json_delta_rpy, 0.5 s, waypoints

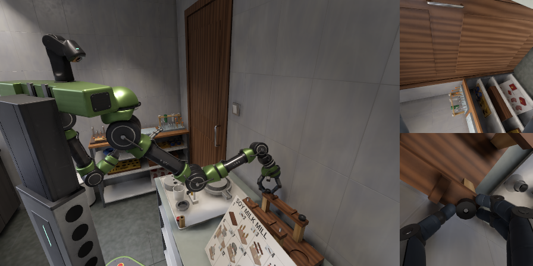R 496 -729 172, 0 1 -100, -9 100 1, 27, tips 0 -23 145, 12 21 146, -12 21 146. L 598 57 251, 90 -28 -33, -30 14 -94, 126, tips 0 103 127, 12 -102 129, -12 -102 129. Base. Camera -381 -787 805, 83 43 -36, 46 -89 -1

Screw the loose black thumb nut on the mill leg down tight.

{"right": {"position": {"x": -0.1, "y": -0.7, "z": -0.3}, "rotation": {"roll": -0.3, "pitch": -0.2, "yaw": 2.4}, "grip": 0.03, "thumb": {"thumb_x": 0.0, "thumb_y": 32.6, "thumb_z": -16.9}, "index": {"index_x": 0.0, "index_y": -25.9, "index_z": -10.5}, "middle": {"middle_x": 0.0, "middle_y": -26.2, "middle_z": -10.9}}, "left": {"position": {"x": 0.2, "y": 0.1, "z": -0.1}, "rotation": {"roll": -0.1, "pitch": 0.0, "yaw": 0.0}, "thumb": {"thumb_x": 0.0, "thumb_y": 0.0, "thumb_z": 0.2}, "index": {"index_x": 0.0, "index_y": -0.2, "index_z": -0.2}, "middle": {"middle_x": 0.0, "middle_y": -0.2, "middle_z": -0.2}}, "base": {"forward": 0.0, "left": -0.1, "turn_left": 0.0}}
